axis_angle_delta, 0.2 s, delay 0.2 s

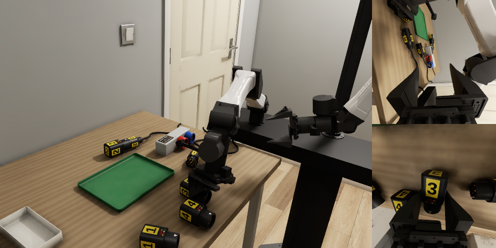R 602 -248 828, 21 -2 -98, -97 7 -21, 54. L 338 -140 970, 42 -88 -21, -8 -26 96, 75. Camera 1228 149 1385, -74 -53 -41, -59 80 4

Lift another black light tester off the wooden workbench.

right position: 0.2 0.0 0.1; rotation: 0.07 -1.00 0.05 0.5; gripper: 4.3
left position: 0.0 0.0 0.0; rotation: 0.81 0.58 0.00 0.1
